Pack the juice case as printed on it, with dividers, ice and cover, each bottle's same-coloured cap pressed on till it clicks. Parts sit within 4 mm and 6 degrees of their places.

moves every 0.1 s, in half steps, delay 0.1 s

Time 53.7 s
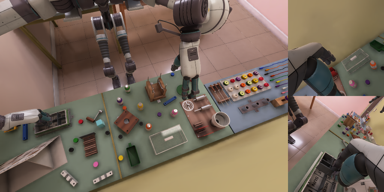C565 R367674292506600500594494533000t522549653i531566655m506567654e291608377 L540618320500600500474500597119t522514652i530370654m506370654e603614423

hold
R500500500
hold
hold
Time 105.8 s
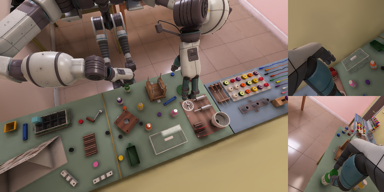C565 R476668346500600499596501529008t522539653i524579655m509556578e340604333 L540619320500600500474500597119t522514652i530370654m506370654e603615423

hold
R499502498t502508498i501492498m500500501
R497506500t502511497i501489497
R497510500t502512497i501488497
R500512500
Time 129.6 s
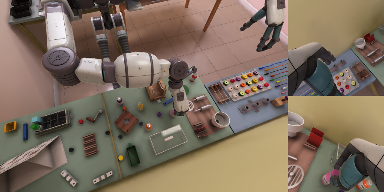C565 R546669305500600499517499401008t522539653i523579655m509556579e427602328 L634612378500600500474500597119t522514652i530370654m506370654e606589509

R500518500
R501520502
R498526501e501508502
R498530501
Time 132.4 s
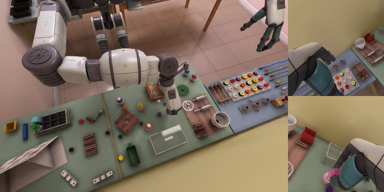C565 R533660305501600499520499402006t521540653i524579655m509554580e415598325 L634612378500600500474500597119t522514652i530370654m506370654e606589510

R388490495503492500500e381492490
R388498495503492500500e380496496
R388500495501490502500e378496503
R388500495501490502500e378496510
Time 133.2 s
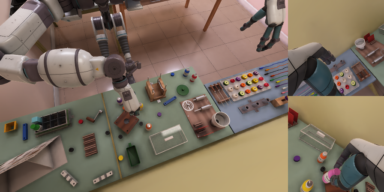C565 R485658303501600499533499405007t521540653i524579655m509555579e364595325 L634612378500600500474500597119t522514652i530370654m506370654e606589510

R389500497501492502500e385500542
R389500497501492502500e385500549
R389500497500492500500e384502558
R389500494502492499500t503512497m500501500e388504564
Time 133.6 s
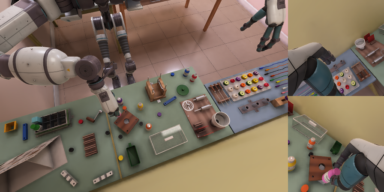C565 R461658302500600499538499408007t521540653i524579655m509555579e338596334 L634612378500600500474500597119t522514652i530370654m506370654e606589510

R389500494503492500500e392502569
R390500496501490502500e398502574
R389498497501490502500e405504580 L500500500
R388498495500492500500e411504585
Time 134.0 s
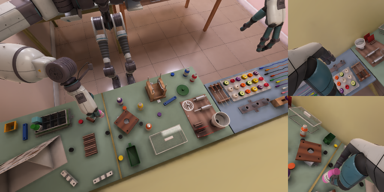C565 R437658301500600499545499411007t522540653i524580655m509556579e315596349 L634612378500600500474500597119t522514652i530370654m506370654e606589510

R389500497500492500500e416506589
R390500496500492500500e425508590
R388502495503492500500e429508592 Le500504497
R388500495503492500500e436506592
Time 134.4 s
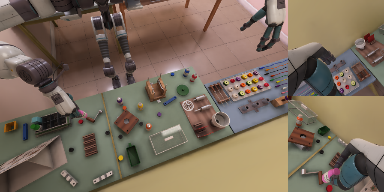C565 R413658300500600499550499413007t523540653i524580655m509556579e297598368 L634612378500600500474500597119t522514652i530370654m506370654e606588510

R389498494500492500500e443508591
R389496494500492500500
R389502497500492500500
R389502497500492500500
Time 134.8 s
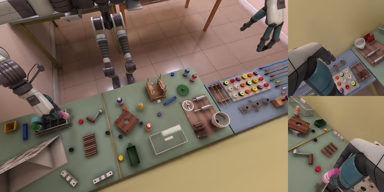C565 R389659300500600500556500417007t523540653i524580655m509556579e284599388 L634612378500600500474500597119t522514652i530370654m506370654e606589510

R390504496501492502500
R393506496501492502500
R410512496500494500500
R433516497500496500500
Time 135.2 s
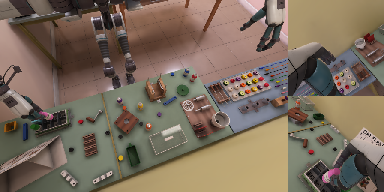C565 R366660299500600499560500420007t523540653i524580655m509556579e277601405 L634612378500600500474500597119t522514652i530370654m506370654e606589510

R466512498
R492504499501498502500
Rt500511497
hold
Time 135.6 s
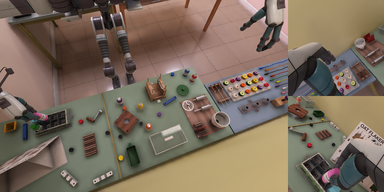C565 R360662299500600500562500422007t523540653i524580655m509556579e275601410 L634612378500600500474500597119t522514652i530370654m506370654e606589510

R500500500
hold
hold
R500502503500500503500
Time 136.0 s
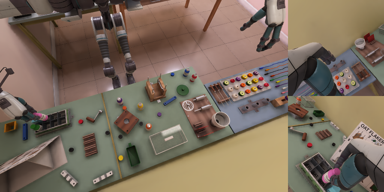C565 R360662299500600500562500422007t522540653i524580655m509556579e276601409 L634612378500600500474500597119t522514652i530370654m506370654e606589510

R499506506498500507500
R499520506
R500534503
R500542500
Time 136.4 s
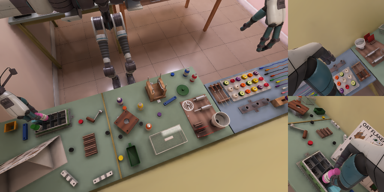C565 R359665300496600499562501421007t522540653i524580655m509556579e275601410 L634612378500600500474500597119t522514652i530370654m506370654e606589510

R500540500
R501530502
R501516502
R500506500
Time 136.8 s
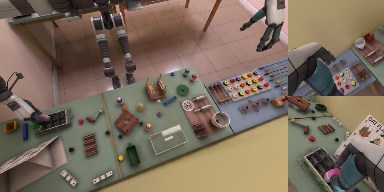C565 R359672300496600499562501422007t522540653i524580655m509556579e276601409 L634612378500600500474500597119t522514652i530370654m506370654e606589510

hold
hold
hold
hold
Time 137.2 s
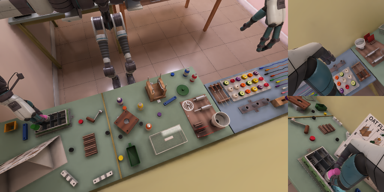C565 R359673300496600499562501422007t522540653i524580655m509556579e276601409 L634612378500600500474500597119t522514652i530370654m506370654e606589510

Rt501507498i500493498
R500498500t500501500i500499500
Rt500499500i500501500
hold
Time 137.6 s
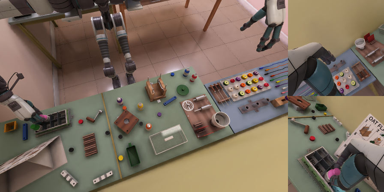C565 R359673300496600499562501422008t521539653i523581655m509556579e276601409 L634612378500600500474500597119t522514652i530370654m506370654e606589510

Rt500499500i500501500
hold
Rt500496500i500504500
hold
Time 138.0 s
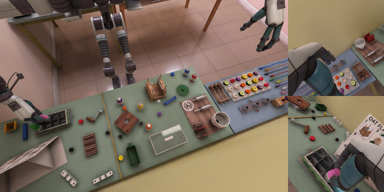C565 R359673300496600499562501422011t521538654i523582655m509556579e276601409 L634612378500600500474500597119t522514652i530370654m506370654e606589510

Rt500496500i500502500m500499502
Rt500497500m500499507
R500496500i499498500m500498509
R504472499m500499509
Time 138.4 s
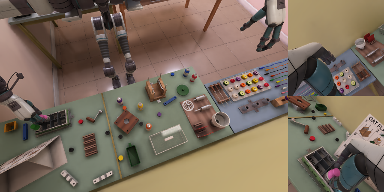C565 R359673300496600499562501422016t521533653i523585655m509555583e276601409 L634612378500600500474500597119t522514652i530370654m506370654e606589510

R512448493500502500500t500498500i499500500m499500507
R540442480500506500500i500501500m499500503
R571450465500508500500m500500503
R591468455500510500500i500501500m500500502
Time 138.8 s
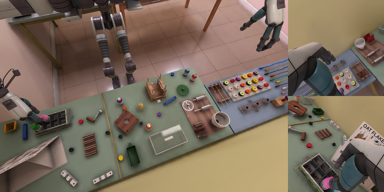C565 R365663297497600499560501420017t521531653i523584655m508554591e276601406 L634612378500600500474500597119t522514652i530370654m506370654e606589510

R598482451500512500500e541490403 Le498500501
R599492452499514498500e548484400
R601492451499514498500
R602498453499512498500
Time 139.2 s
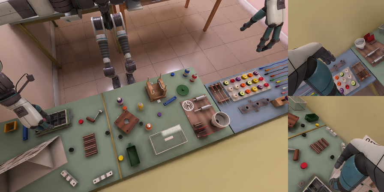C565 R386659287498600499552501415018t521531653i523585655m509554593e285599386 L634612378500600500474500597119t522514652i530370654m506370654e606589510

R599502452499512498500
R597502454498512501500
R599500452498512501500e574492411
R599500452499512498500e576492417
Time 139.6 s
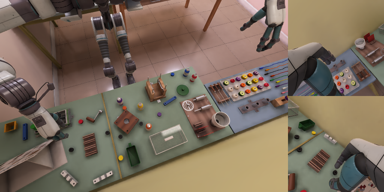C565 R407659276498600500544501410018t521531653i523585655m509554593e298598366 L634612378500600500474500597119t522514652i530370654m506370654e606589510

R599500452499512498500e579494422
R597502454497512500500e584496426
R599500452497512500500e588496431
R597502454499514498500e592498435
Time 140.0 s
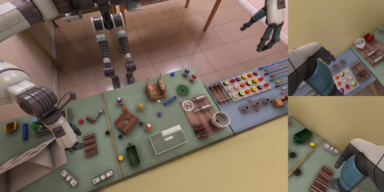C565 R428659266498600500536500407018t521531653i523585655m509554593e316596348 L634612378500600500474500597119t522514652i530370654m506370654e606590509

R599500452499514498500e597498439
R599506452498512501500e602500443
R597514454497512500500e599506450
R594528456499512498500e601512456
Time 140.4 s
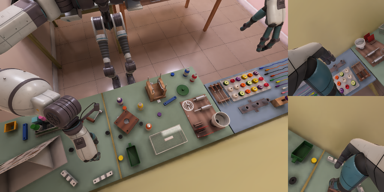C565 R449659256499600500526500404018t521531653i523585655m509554593e337595335 L634612378500600500474500597119t522514652i530370654m506370654e606589510

R585544457499510498500
R573564464497508500500
R553586474497508500500
R530584483e542540489
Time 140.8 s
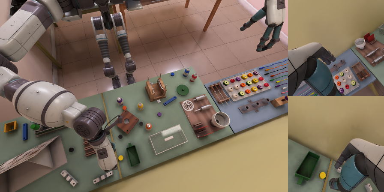C565 R467670248499600500519500402018t521531653i523585655m509554593e358600327 L634612378500600500474500597119t522514652i530370654m506370654e606588510

R511570492e519530496
R502540499
R498514501
R498500501500500500500
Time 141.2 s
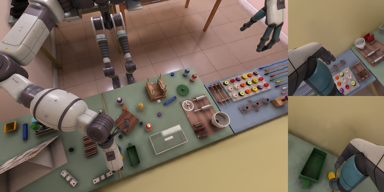C565 R470682246499600499518499402018t521531653i523585655m509554593e364607325 L634612378500600500474500597119t522514652i530370654m506370654e606589510

hold
hold
R500520500
R500536500t500503500i500497500
R500534500t500506500i500494500
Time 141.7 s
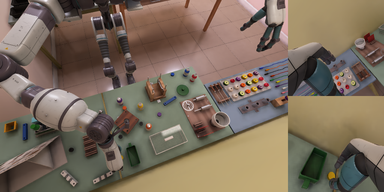C565 R470683246499600499518499402018t521531653i523585655m509554593e364608325 L634612378500600500474500597119t522514652i530370654m506370654e606589510

R502514499
Rt500505500i501494500
Rt500505500i501493500
Rt500501500i500498500
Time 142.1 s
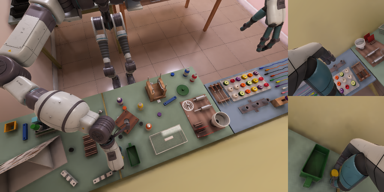C565 R470687246499600499518499402010t521537654i523580655m509554593e365610325 L634612378500600500474500597119t522514652i530370654m506370654e606589510

Rt501504499i501495499m500500499
R498504501t501507497i501492497m500500496
R498498501
R500474503t500509498i501491498m500500496e497482500
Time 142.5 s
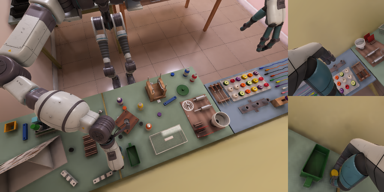C565 R470687246499600499518499402008t521538653i523579655m509554591e365610325 L634612378500600500474500597119t522514652i530370654m506370654e606589510

R503442508502498499500t501509498m500500496e488466501
R509416523500490500500m500500496e484456502
R516410543500482500500m500500496e478456504
R524420564500474500500e475460506
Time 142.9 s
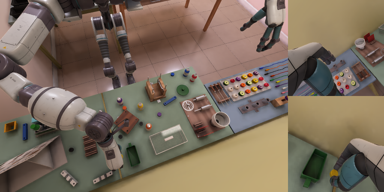C565 R471677248500600499521500402007t521538653i523578655m509554586e362605326 L634612378500600500474500597119t522514652i530370654m506370654e606589510

R529442580502468499500m500500496e473470507
R535462591502464499500
R534480594501462502500m500500496
R535492596501460502500e488494504
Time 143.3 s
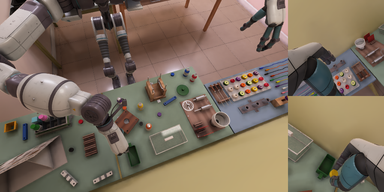C565 R477664264500600499542499409007t521538653i523578655m509554582e357598327 L634612378500600500474500597119t522514652i530370654m506370654e606589510

R538498596502460499500m500501498e488496504
R537500594502462499500e494500502
R535502596503462500500e500502500
R535504596503460500500e504502499
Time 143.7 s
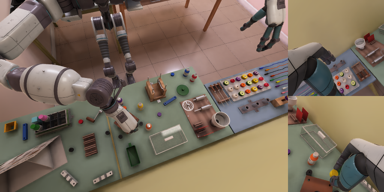C565 R485662285500600498566499425008t521538653i523578655m509555579e354597328 L634612378500600500474500597119t522514652i530370654m506370654e606589510

R538506596503460500500e503502498
R537510594502462499500e512506496
R533516590502464499500e516510495
R527520567503472498500e512510496
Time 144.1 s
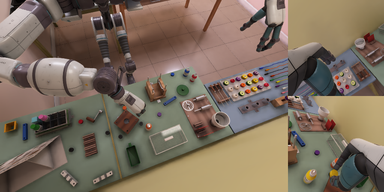C565 R492664305499600498584499446008t521538653i523578655m509555579e356598327 L634612378500600500474500597119t522514652i530370654m506370654e606589510

R519526546503482500500e509514496
R508518521503492500500
hold
hold
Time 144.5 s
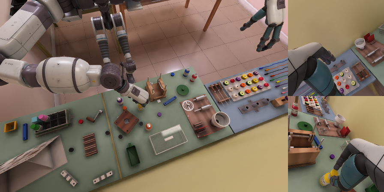C565 R497668316500600499591500459008t521538653i523578655m509555579e359600327 L634612378500600500474500597119t522514652i530370654m506370654e606589510

R500500500
R500502500t501510498i501490497
R500508500t501513497i502487496
R499516498i502486496
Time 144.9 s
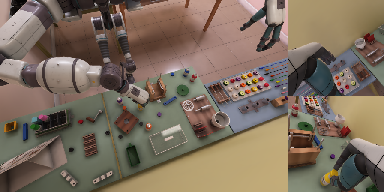C565 R497668316500600500591500459008t521538653i523578655m509555579e358600327 L634612378500600500474500597119t522514652i530370654m506370654e606589510

R499520498t502514496
R500522500t501507498i501494498
R500534500t500501500i500499500m500500501
R499544498i500499500m500500503
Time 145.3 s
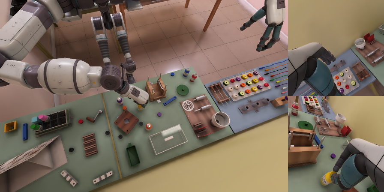C565 R497670316500600499591500459000t521545651i524571653m509555579e359601327 L634612378500600500474500597119t522514652i530370654m506370654e606589510

R499546498t501500501m500499504
Rm500499504
hold
R498546497
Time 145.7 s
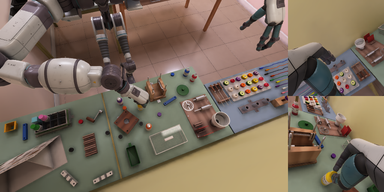C565 R497670316500600499591500459000t520546651i524573654m509554583e359602326 L634612379500600500474500597119t522514652i530370654m506370654e606589510

R498542497m500500502
R498516497e494502502
R499490496i500498499e494486502
R500486497t501496501i500501500m500500502
R500486500t500492501i499508501m500499504
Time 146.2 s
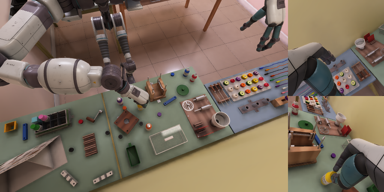C565 R497669315499600500591501459000t521545652i524571654m509554585e359600326 L634612378500600500474500597119t522514652i530370654m506370654e606589510

Rt500488501i498512501m500498505
Rt500490501m500499504
Rm500500503
Rm500501502
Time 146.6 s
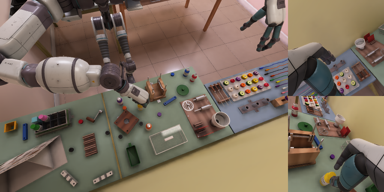C565 R497667316500600500591500459012t521535653i523581655m509552590e359599327 L634612378500600500474500597119t522514652i530370654m506370654e606589510

R500496500i500501500m500501502
R498492501m500501501
hold
hold
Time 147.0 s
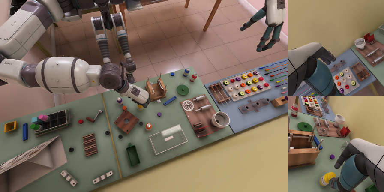C565 R497666315500600500591500459016t521532653i523584655m509554592e358599327 L634612378500600500474500597119t522514652i530370654m506370654e606589510

hold
R500496500499490498500t500499500i500502500
R498492501496482495500
R497492502494474492500
